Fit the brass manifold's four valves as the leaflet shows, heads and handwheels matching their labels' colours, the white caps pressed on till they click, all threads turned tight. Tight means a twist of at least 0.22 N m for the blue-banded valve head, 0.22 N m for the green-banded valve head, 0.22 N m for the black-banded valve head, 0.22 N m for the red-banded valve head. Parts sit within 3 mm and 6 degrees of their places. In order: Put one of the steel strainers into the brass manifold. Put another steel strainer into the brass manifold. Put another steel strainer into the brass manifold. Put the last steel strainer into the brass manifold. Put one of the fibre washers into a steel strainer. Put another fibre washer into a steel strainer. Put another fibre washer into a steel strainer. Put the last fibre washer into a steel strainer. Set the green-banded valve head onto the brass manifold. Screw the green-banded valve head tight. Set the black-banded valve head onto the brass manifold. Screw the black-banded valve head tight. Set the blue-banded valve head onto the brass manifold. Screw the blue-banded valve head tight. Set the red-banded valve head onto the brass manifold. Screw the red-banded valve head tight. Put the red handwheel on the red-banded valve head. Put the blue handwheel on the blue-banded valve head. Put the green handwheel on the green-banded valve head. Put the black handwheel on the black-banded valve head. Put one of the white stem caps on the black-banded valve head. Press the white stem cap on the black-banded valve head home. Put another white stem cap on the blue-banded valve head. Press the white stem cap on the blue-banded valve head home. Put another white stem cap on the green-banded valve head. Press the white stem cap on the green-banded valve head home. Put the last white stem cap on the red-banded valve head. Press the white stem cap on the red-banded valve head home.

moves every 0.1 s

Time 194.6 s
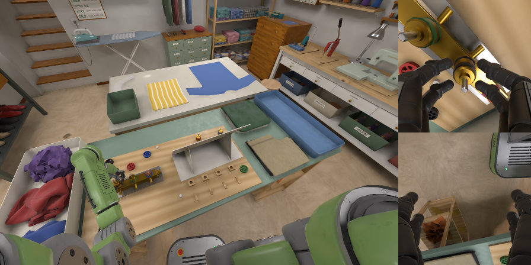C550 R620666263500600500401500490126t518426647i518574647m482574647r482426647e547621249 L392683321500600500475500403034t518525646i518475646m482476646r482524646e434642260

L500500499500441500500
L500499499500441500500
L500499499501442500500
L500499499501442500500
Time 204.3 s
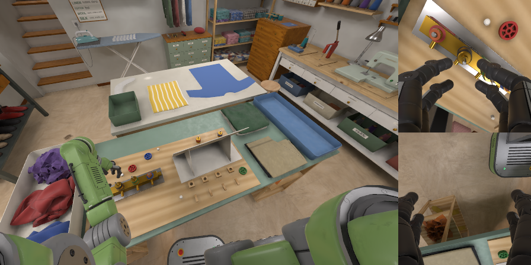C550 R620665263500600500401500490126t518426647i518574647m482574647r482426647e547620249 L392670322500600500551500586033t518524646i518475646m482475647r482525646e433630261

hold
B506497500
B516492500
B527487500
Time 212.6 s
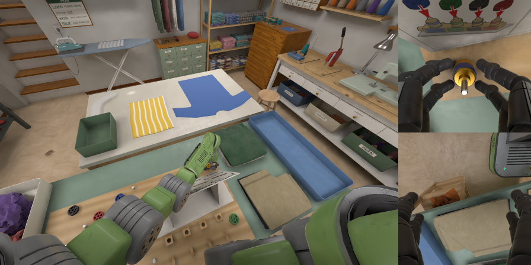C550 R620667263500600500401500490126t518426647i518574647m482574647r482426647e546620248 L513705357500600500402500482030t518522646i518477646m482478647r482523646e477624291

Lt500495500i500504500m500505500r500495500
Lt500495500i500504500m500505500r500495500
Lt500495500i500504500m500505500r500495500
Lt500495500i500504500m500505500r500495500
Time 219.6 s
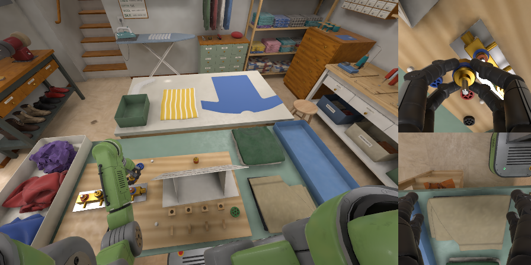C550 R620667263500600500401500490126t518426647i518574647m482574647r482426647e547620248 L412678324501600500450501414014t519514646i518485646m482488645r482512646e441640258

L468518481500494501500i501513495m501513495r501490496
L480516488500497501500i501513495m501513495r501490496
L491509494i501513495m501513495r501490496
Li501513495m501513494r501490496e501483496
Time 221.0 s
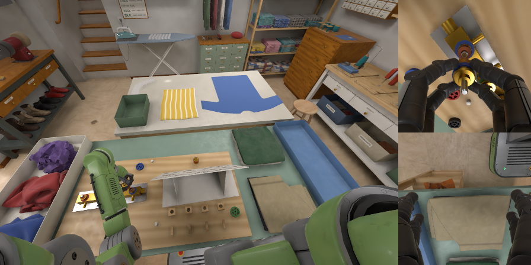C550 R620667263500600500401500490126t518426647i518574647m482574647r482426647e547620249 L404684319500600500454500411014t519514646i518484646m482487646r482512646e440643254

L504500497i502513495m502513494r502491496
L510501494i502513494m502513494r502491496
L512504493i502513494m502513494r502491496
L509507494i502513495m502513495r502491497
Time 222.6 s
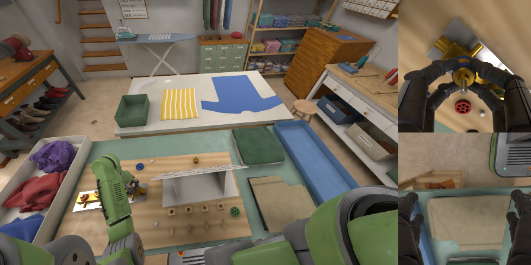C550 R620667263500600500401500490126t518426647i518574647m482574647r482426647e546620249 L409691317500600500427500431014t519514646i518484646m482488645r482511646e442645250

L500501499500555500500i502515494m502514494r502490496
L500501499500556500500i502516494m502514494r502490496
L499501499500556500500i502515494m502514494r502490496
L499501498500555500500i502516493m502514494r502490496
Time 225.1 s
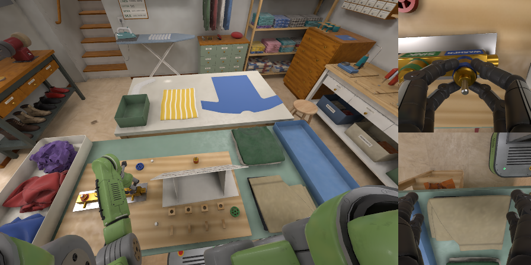C550 R620667263500600500401500490126t518426647i518574647m482574647r482426647e546620249 L409691317501600500600499508016t519516646i518484646m482488645r482513646e443636249

Lt500501500i500498500m500499500r500501500
Lt500501500i500498500m500498500r500502500
Lt500502500i500497500m500497500r500502500
L498500501500486500500t500508500i500491500m500489501r500510500
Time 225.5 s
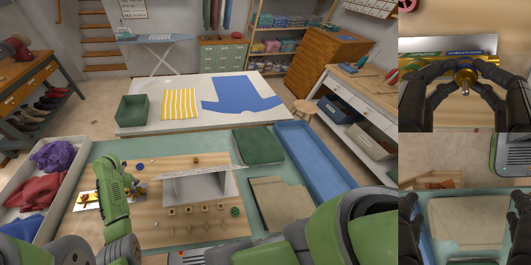C550 R620667263500600500401500490126t518426647i518574647m482574647r482426647e546620249 L409692317500600500599500511021t519519646i518482646m482485645r482516647e443636249

L499499500500462500500t499509500i500492501m500487501r500512500
L500499500500447500500t499505500i500496501m500490501r500511500
L500500499500442500500m500496501r500505500
L500499499500442500500t500499500m500501500r500499500
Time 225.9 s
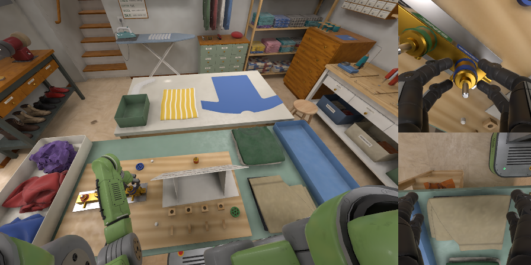C550 R620667263500600500401500490126t518426647i518574647m482574647r482426647e547620249 L409691317500600500562500578034t518526646i518476647m482474647r482527647e443638249

L500499499500442500500t500499500m500501500
L500499499500441501500
L500499499500441500500
L500499500500441500500i500499500
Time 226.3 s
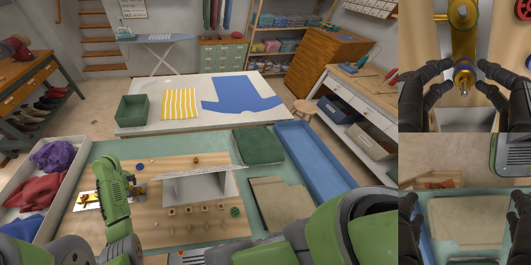C550 R620667263500600500401500490126t518426647i518574647m482574647r482426647e546620249 L409691317500600500478500598033t518525646i518476647m482475647r482525647e443640249

L500500500500441500500
L500500499500442500500
L500499499500442500500
L500499499500441500500
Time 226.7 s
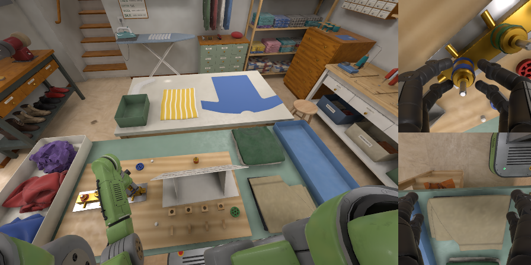C550 R620667263500600500401500490126t518426647i518574647m482574647r482426647e546620249 L409691317500600500411500545034t518525646i518475647m482475647r482525647e443642249

L500499499500441500500
L500500499499442499500
L500499500500442500500
L500500499500441500500
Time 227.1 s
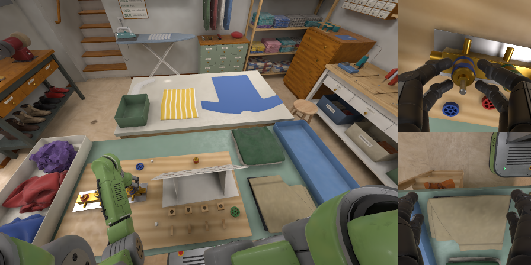C550 R620667263500600500401500490126t518426647i518574647m482574647r482426647e547620249 L409691317500600500409500459034t518525646i518475647m482475647r482525647e443644250

L500499499500441500500
L500499499500441500500
L500499500500442500500
L500499499500442500500
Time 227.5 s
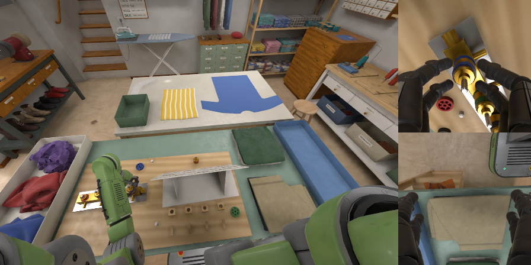C550 R620667263500600500401500490126t518426647i518574647m482574647r482426647e546620249 L409691317500600500475500403034t518525646i518475647m482475647r482525647e442645250

L500500499500442500500
L500500499500441500500
L500499499500441500500
L499498500500442500500
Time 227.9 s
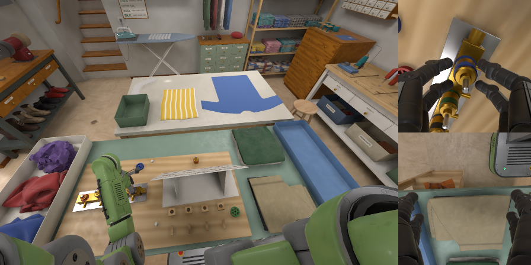C550 R620667263500600500401500490126t518426647i518574647m482574647r482426647e547620249 L409691317500600499559500419034t518525646i518475647m482475647r482525647e442646251

L500499499500442500500
L500500499500454500500
L500500499500478500500
hold
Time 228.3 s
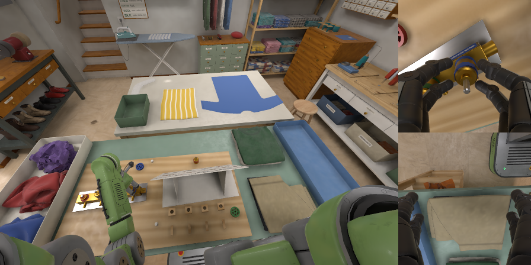C550 R620667263500600500401500490126t518426647i518574647m482574647r482426647e547620249 L409691317500600499592499461034t518525646i518475647m482475647r482525647e442647251

hold
hold
Lt500495500i500505500m500505500r500495500
hold
Lt500495500i500506500m500505500r500495500
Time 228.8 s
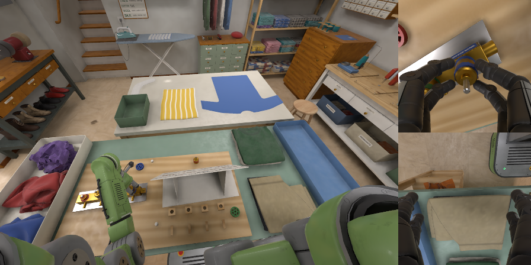C550 R620667263500600500401500490126t518426647i518574647m482574647r482426647e546620249 L409691317500600499592499460025t518520646i518479647m482479647r482521647e442647251

L500499499501501500500t500495500i500506500m500505500r500495500
Lt500495500i500506500m500505500r500495500
L500500499500501500500t500501500i500506500m500505500r500495500
Lt500501500i500506500m500505500r500495500
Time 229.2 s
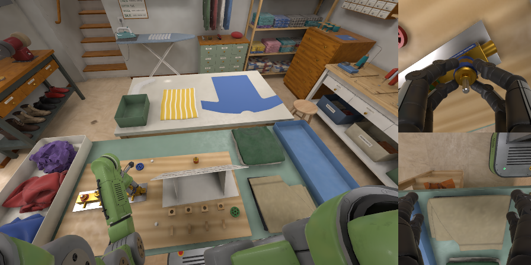C550 R620667263500600500401500490126t518426647i518574647m482574647r482426647e546620249 L409691317500600500591500459018t518519647i518485647m482484647r482517647e442647251

Li500501500m500505500r500500499
Lm500505500r500501500
L500500499500505500500t500496499i500507498m500505498r500494498
L500500499500525500500t500491497i500513495m500510496r500486496
L500500499500547500500t500487495i500519492m500515492r500480492
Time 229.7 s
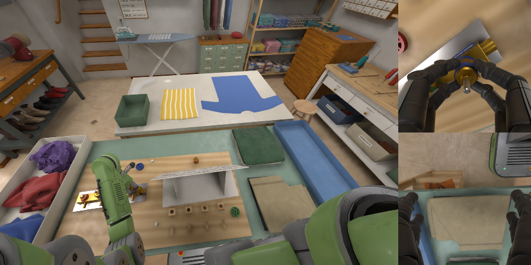C550 R620667263500600500401500490126t518426647i518574647m482574647r482426647e547620248 L409691317500600500583500444015t519518647i518487647m482488646r482516647e442646251

L500499499500557500500
L500499499500558500500i500518492r500483493
L500499499500558500500
L499499498500559500500m500513494
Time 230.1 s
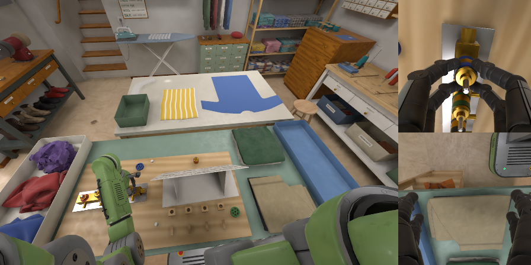C550 R620667263500600500401500490126t518426647i518574647m482574647r482426647e546620248 L409691317500600500512499401013t519516646i518487647m482489646r482514646e442646250

L499499498500559500500
L499499498500559500500
L499499498500559500500
L498499498501559500500
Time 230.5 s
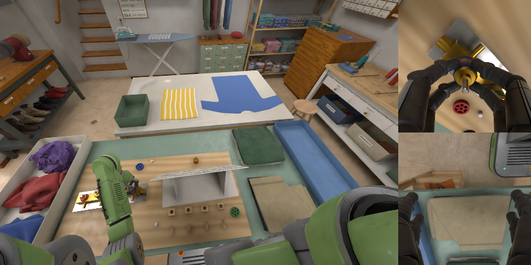C550 R620667263500600500401500490126t518426647i518574647m482574647r482426647e546620248 L409691317500600500430500429013t519516646i518486647m482488646r482513646e442644250

L498499498500558500500
L498499498500558500500
L498499498500559500500
L498499498501559501500
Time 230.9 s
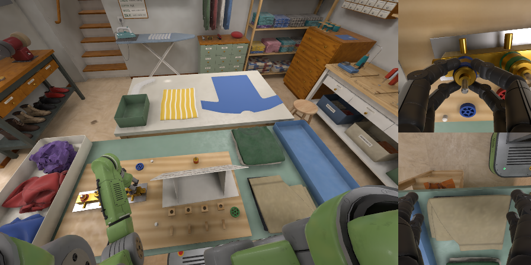C550 R620667263500600500401500490126t518426647i518574647m482574647r482426647e546620248 L409691317501600499400501509013t519515646i518486647m482488646r482513646e442643250

L497499498501559501500
L497499499500559500500
L497499499500559500500
L497499499501558500500
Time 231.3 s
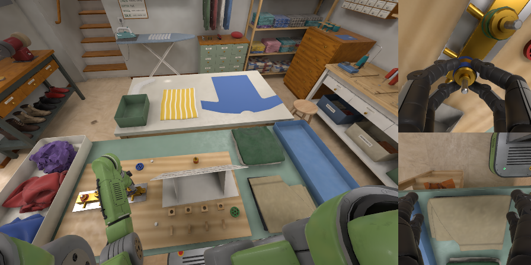C550 R620667263500600500401500490126t518426647i518574647m482574647r482426647e546620249 L409691317501600499445501583013t519515646i518486647m482488646r482513646e442641250

L497499499501558501500
L497499499501559501500
L497499500501559500500
L497499500500559500500
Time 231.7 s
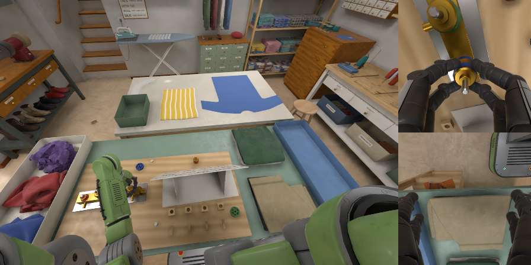C550 R620667263500600500401500490126t518426647i518574647m482574647r482426647e546620249 L409691317501600500530500596013t519515646i518486647m482488646r482513646e443639249

L497499500500559500500
L497498500501559500500
L498498500501558500500
L498499501501554500500
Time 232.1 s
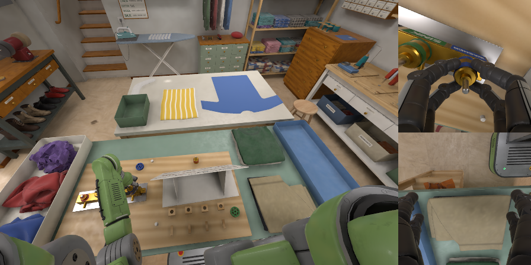C550 R620667263500600500401500490126t518426647i518574647m482574647r482426647e546620249 L409691317500600499593500537013t519516646i518487647m482488646r482513646e443636249

L499499501500534500500
L499498500500512500500
hold
hold
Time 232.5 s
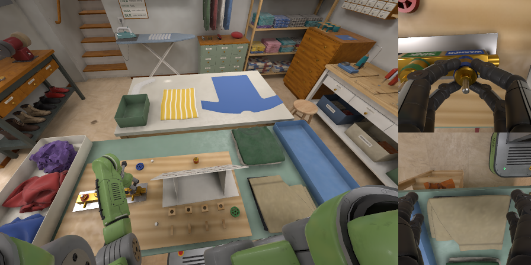C550 R620667263500600500401500490126t518426647i518574647m482574647r482426647e546620249 L409691317500600499600500508013t519516646i518487647m482488646r482513646e443635249

Lt499493498i501514494m501510496r501488495
Lt500498500i500505499m500504499r500496499
Lt500501500i500499500m500499500r500501500
L499499500500499500500m500499500
Lt500501499i500498499m500498499r500501499
L500499500500495500500t500502499i500498499m500498499r500501499
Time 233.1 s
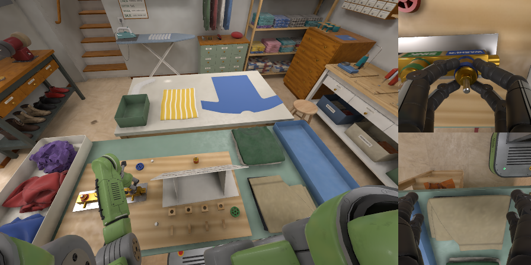C550 R620667263500600500401500490126t518426647i518574647m482574647r482426647e546620249 L409691317500600499600500509018t519519646i518485647m482486646r482516647e443635249

L500499500500475500500t500505500i500492500m500492500r500506500
L500500500500453500500t500508500i500490500m500489500r500509500
L500500500500443500500t500505501m500491501r500509500
L500500499500441500500t500501500i500496500m500495501r500505500
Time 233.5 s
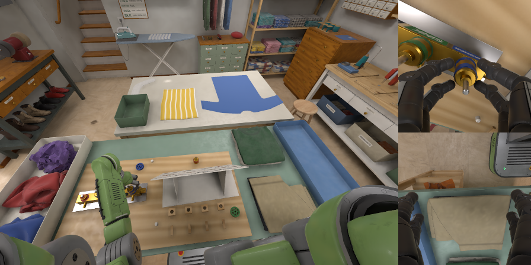C550 R620667263500600500401500490126t518426647i518574647m482574647r482426647e546620249 L409691317501600500578500562033t519526646i518476647m482477646r482524647e443637249

L500500499500441501500i500499500r500501500
L500500499500441500500r500499500
L500500499500441500500
L500499499500442500500
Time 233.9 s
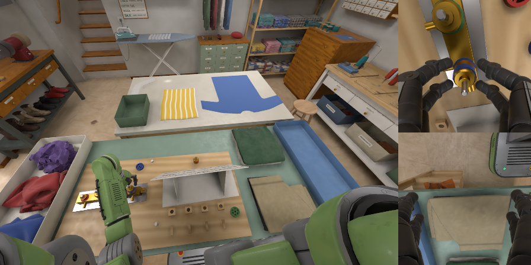C550 R620667263500600500401500490126t518426647i518574647m482574647r482426647e546620249 L409691317500600500500500600033t519525646i518475647m482475647r482525647e443639249

L500499499500441500500
L500500500500441500500
L500500499500441500500
L500499499500442500500
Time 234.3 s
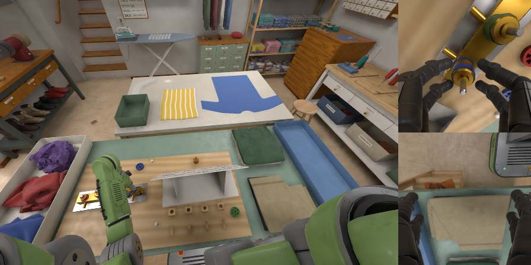C550 R620667263500600500401500490126t518426647i518574647m482574647r482426647e546620249 L409691317500600500422500563033t519524646i518475647m482475647r482525646e443642249

L500500499500442500500
L500500500500441500500
L500500499500441499500
L500499499500441499500
